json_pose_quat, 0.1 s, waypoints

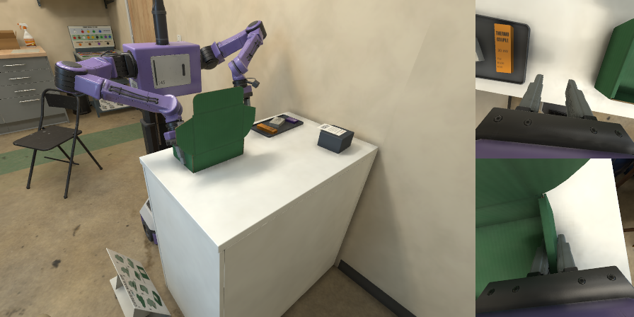R 556 -168 928, 45 1 -89, 2 -100 1, 13. L 461 196 1015, 23 4 -97, 6 -100 -2, 40. Base. Camera 1309 -523 1442, -66 54 -52, 61 79 4
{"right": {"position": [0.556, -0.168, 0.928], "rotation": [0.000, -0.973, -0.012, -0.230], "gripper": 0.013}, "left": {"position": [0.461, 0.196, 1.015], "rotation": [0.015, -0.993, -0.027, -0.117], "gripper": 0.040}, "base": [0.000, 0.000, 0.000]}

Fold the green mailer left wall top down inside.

{"right": {"position": [0.579, -0.157, 0.927], "rotation": [-0.001, -0.972, -0.008, -0.236], "gripper": 0.008}, "left": {"position": [0.464, 0.320, 0.998], "rotation": [0.000, -0.999, -0.049, -0.003]}}
